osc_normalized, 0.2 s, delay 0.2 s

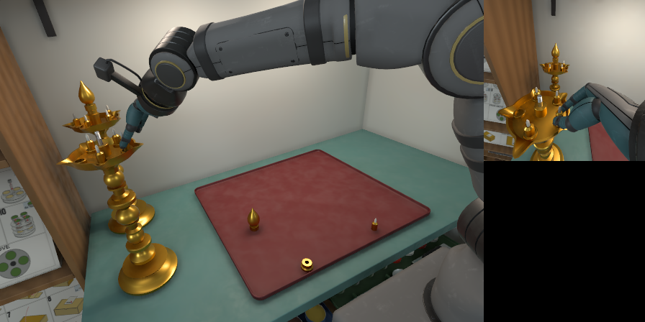R 486 414 1205, 16 62 -77, 97 -24 0, 2, tips 12 29 105, 13 51 106, 6 37 54. Base. Camera -20 394 1378, 82 -33 -47, -42 -90 -10

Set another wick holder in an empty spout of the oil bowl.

[-0.004, -0.002, -0.019, 0.000, 0.000, 0.000, 0.99, 0.000, 0.000, 0.000, 0.000, 0.000, 0.000, 0.000, 0.000, 0.000, 0.000, 0.000, 0.000]
